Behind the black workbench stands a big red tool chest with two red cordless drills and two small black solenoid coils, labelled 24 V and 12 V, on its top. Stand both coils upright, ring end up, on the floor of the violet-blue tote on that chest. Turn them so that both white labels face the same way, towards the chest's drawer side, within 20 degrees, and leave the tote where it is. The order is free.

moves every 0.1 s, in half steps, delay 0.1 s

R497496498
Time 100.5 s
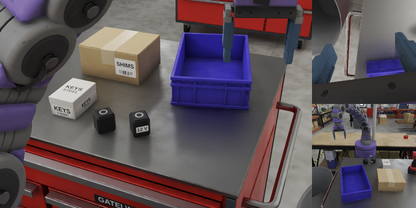C533 R540578402500600501401500512094e495510366

R484496499
R466496502503498499500
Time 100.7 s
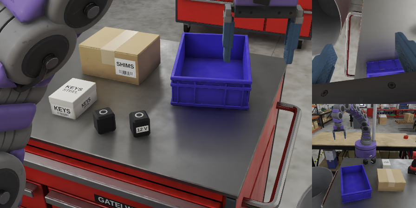C533 R539578403500600501401500512094e494510366

R442492506507494500500
R425490510513490499500
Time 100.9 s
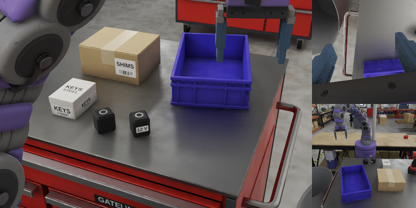C533 R534577404501600503400500510094e491508363

R412490513514486500500
R408488515519482500500
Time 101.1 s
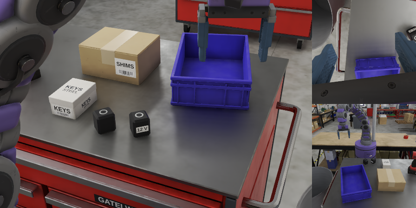C533 R525577405501600508400501505094e486505357

R404488517521482501500
R404488518519482503500
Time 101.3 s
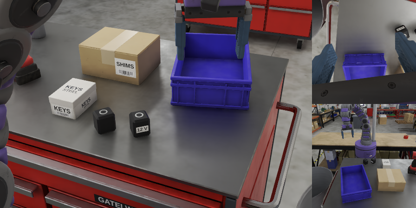C533 R517576407501599514400501500094e483504354

R407490517517482503500
R416490513517484503500
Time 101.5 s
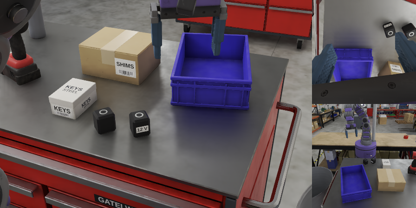C533 R505575409499598521400501492094e477503346

R427492511512488503500
R444490507508494503500
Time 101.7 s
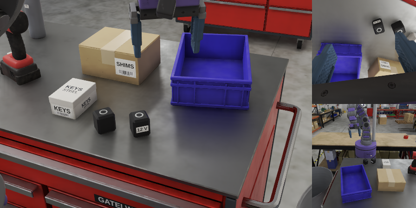C533 R497575410497596526401501487094e474502342

R462496504
hold
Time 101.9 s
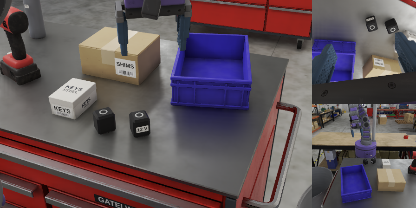C533 R493574411497596527401501486094e472502341

R497496498
hold
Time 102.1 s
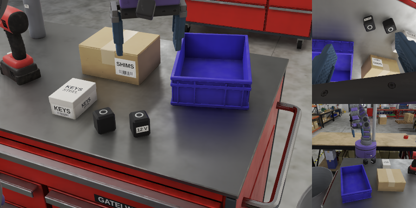C533 R492574411496596527401500486094e472502341

hold
hold
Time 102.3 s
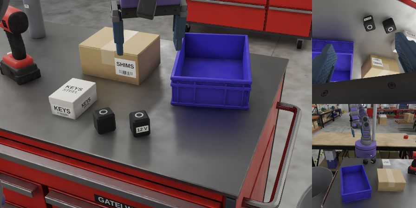C533 R492574411496596527401500486094e472502341

hold
R498496496
hold
R497496498
R497496498
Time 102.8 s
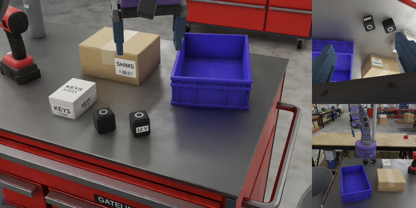C533 R492574411496596527401500486094e472502341

hold
R496500500500498500500
R490514512501494498500
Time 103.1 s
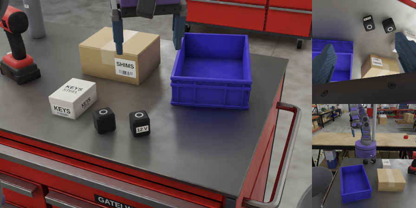C533 R492574411496596527401500486094e472502341

R483530527503486499500
R478538536502470501500
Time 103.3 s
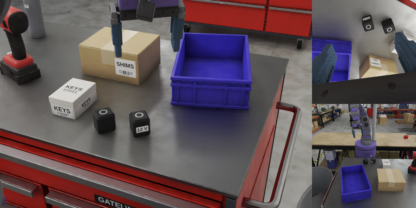C533 R491578414495596528402500481094e473503344

R475542539503456502500
R475542539504446500500
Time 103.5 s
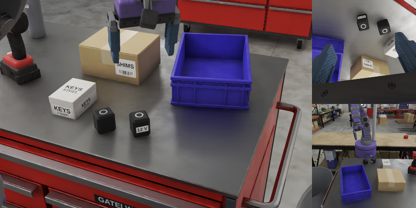C533 R488583418490596527406500465094e477507348

R474540538506440502500
R474542538505438503500
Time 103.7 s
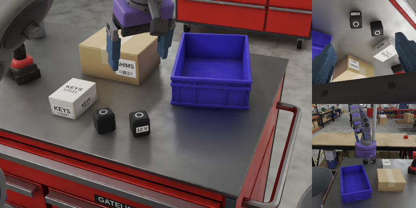C533 R485587423483595525416500445094e481511352

R474544538505436503500
R475542536505436503500
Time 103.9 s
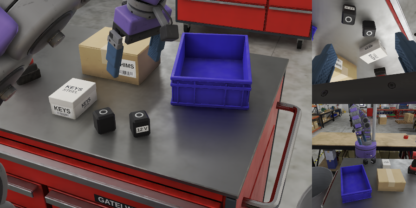C533 R483592427476595522432500427094e486516359

R474540533503438502500
R474542533502438504500
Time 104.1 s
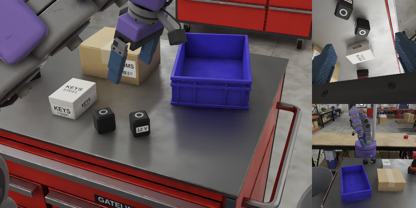C533 R481597431470594517451500413094e488520366

R473542535502438504500
R474542533502438504500
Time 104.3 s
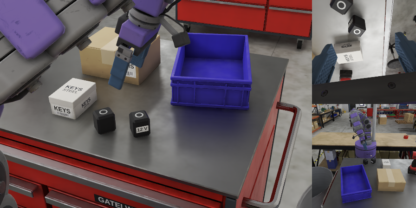C533 R478602435465593510472500404094e488525375

R474542533502436504500
R475542532501436503500
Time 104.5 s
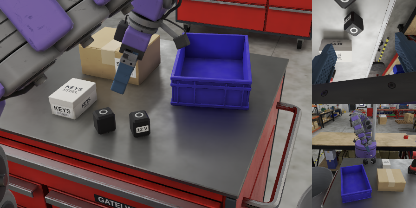C533 R476607439462592501496500400094e486529385

R476544534501440503500
R476544534499444502500
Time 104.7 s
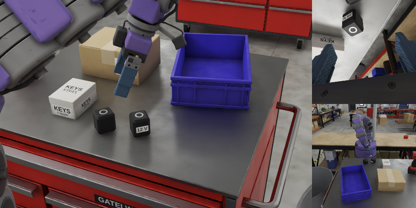C533 R473612442461592492519500402094e482533395

R478540536501454503500
R480538532499470502500
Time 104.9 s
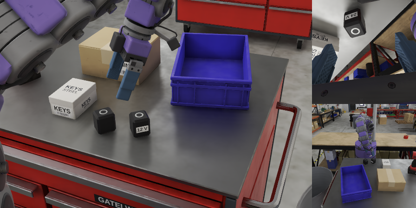C533 R471616447462591485537500407094e477537405

R484532525500484500500
R491516514501494498500
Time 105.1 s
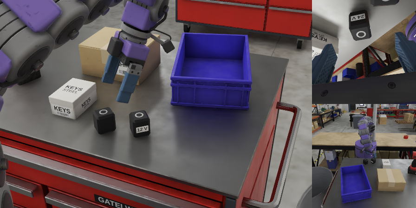C533 R470620450463591482543500410094e474541411

hold
hold
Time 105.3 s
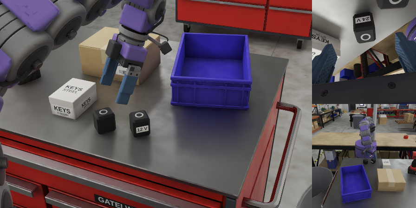C533 R469621450463591482544500410094e474541412

hold
hold
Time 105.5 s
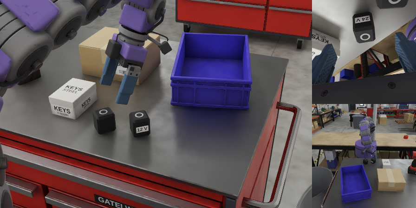C533 R469621450464591482543500410094e474541412

hold
hold
R501496498
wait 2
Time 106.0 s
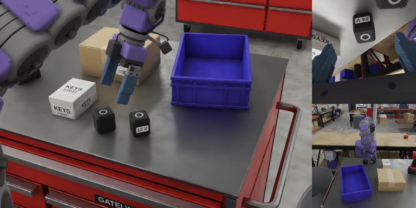C533 R470621451464591482543500410094e474541412

R496500495
R488514490
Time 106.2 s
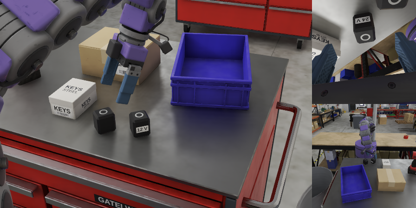C533 R469621450464591482543500410094e474541411

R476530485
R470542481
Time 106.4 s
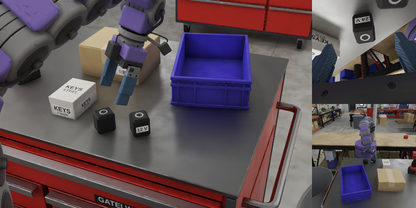C533 R468623450464592483543500410094e475542410

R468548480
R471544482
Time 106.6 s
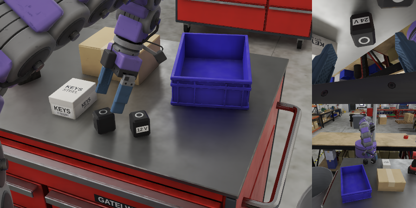C533 R465629448464591482543500410094e475544409

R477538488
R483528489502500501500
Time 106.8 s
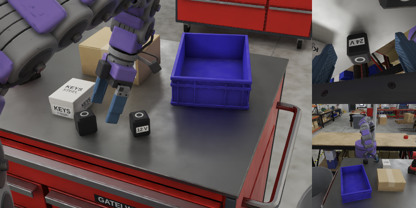C533 R462634446464591482543500410094e476546409

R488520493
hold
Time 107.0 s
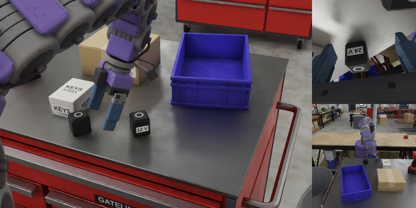C533 R460637445463591482544500410094e476547409

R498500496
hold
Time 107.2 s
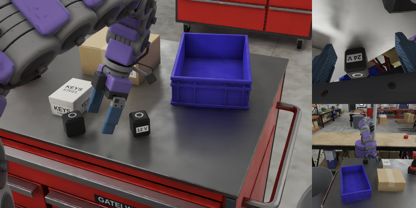C533 R460638445463591483543500410094e476547408

hold
R498478499
R500458500
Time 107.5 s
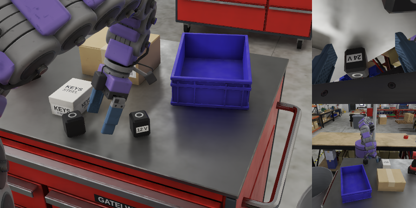C533 R460638445463591483543500410094e476546408

R508440503
R517432506
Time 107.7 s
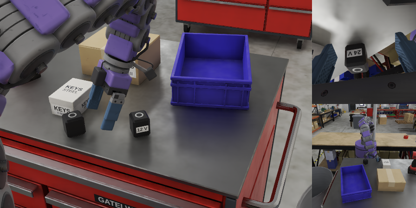C533 R460634445463591483543500410094e476544407

R528436513
R535446515
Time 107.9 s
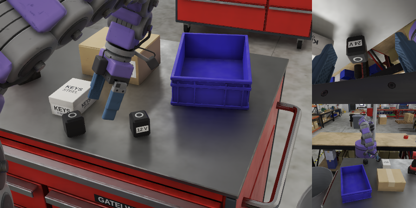C533 R462625446463591483543501410094e475539407

R533456516
R524468510
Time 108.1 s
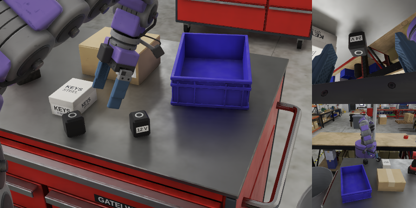C533 R467619449463591483543501410094e474538409

R512482503
hold
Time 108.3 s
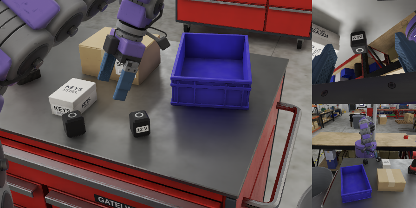C533 R469617450463591483543501410094e474538410

hold
R499498497498500499500
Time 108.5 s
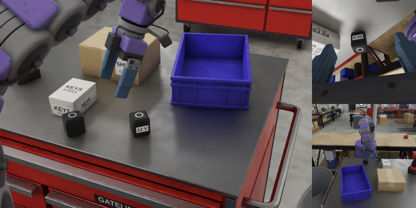C533 R469616450463591483543501410094e474538410

R495498497
R478504493
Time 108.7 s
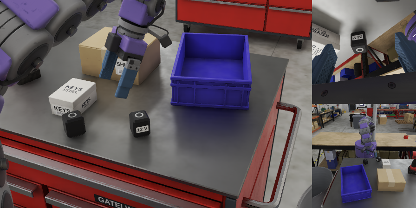C533 R469616450463591482543500410094e474538410

R460512489498500499496
R440518486
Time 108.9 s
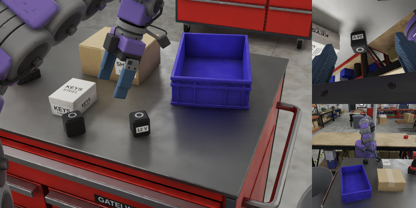C533 R466618449464591482543499410094e473538409

R422524484500498500488
R419526482
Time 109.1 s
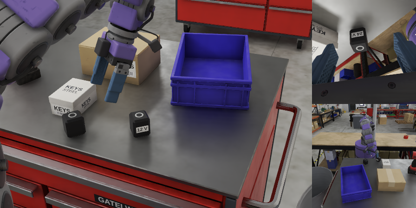C533 R459620448464591481544499410086e471537408

R426532482502500501492
R446540485502500501500
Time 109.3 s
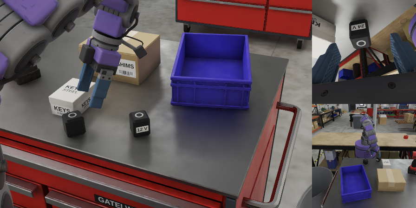C533 R451624446464591481544499410076e469538407

R462546485502500501496
R476544490
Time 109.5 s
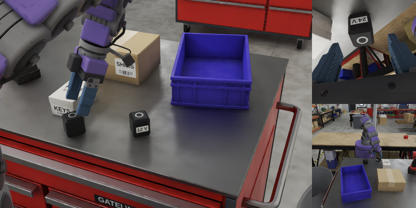C533 R445629445464592481545499410069e469540408

R483538489
R488528490
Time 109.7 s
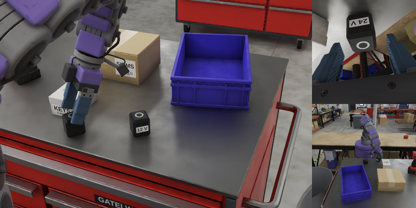C533 R443634444464591481544499410069e469542408

R491520492500500500500
hold
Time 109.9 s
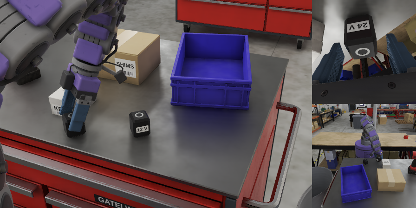C533 R442637443464591481544499410069e469543409

R497502498
R499498497
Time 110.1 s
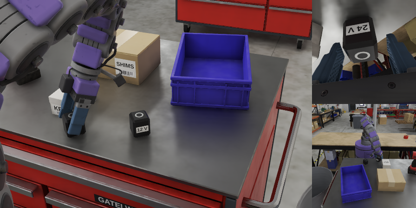C533 R441638443464591481544499410069e469544409

hold
R499498497500500500460
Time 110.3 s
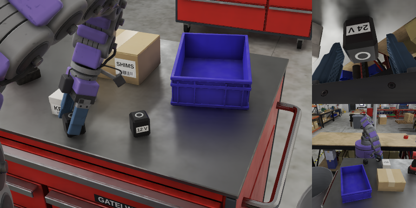C533 R441638443464591481544499410069e469544409

R499498497500500500460
R499496497500500500460
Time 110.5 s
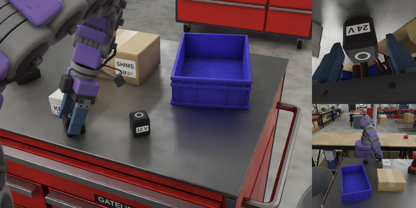C533 R441638443464591481544499410059e469544409

R499496497500500500460
R499498497500500500460
